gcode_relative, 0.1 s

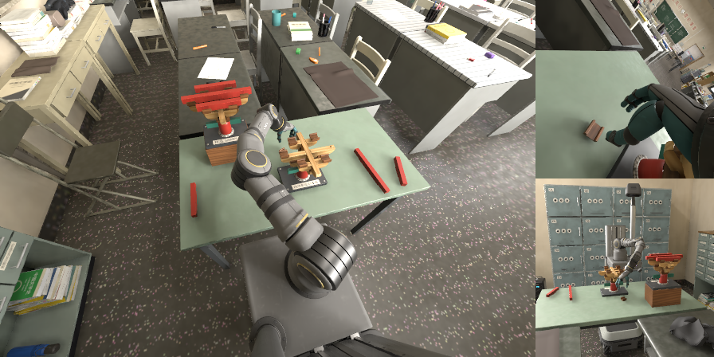R 618 -112 105, 0 0 -100, 25 -97 1, 49, tips 13 9 104, 18 70 105, 3 70 105. Base. Head -15 57. Camera 8 141 763, 53 -14 -84, -26 -97 0

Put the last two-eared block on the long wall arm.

G91 G1 X-0.4 Y0.2 Z-10.5 A0.0 B0.3 C0.9 S48.2
